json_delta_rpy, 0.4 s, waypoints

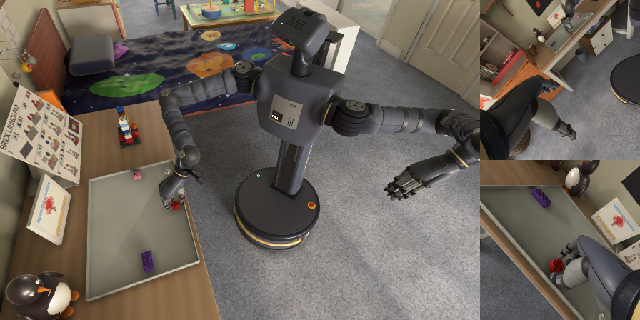R 578 -193 28, 0 0 -100, 96 -26 0, 20, tips 15 22 124, 15 70 126, 6 44 74, -10 40 66, -22 39 60. L 222 470 284, 0 0 -100, -71 70 0, 96, tips 15 12 123, 21 -106 124, 4 -106 125, -13 -107 122, -28 -104 102. Base. Camera 889 329 902, -55 -38 -74, -59 81 2

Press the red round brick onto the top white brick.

{"right": {"position": {"x": 0.1, "y": -0.2, "z": -0.5}, "grip": 0.02, "thumb": {"thumb_x": 1.0, "thumb_y": 7.5, "thumb_z": -0.9}, "index": {"index_x": 1.0, "index_y": -10.4, "index_z": -1.7}, "middle": {"middle_x": -0.1, "middle_y": 0.2, "middle_z": -0.1}, "ring": {"ring_x": -0.1, "ring_y": 0.3, "ring_z": -0.5}, "little": {"little_x": 0.2, "little_y": 0.0, "little_z": 0.1}}, "left": {"position": {"x": -0.1, "y": 0.0, "z": 0.0}}, "base": {"forward": -0.1, "left": 0.0, "turn_left": 0.0}}
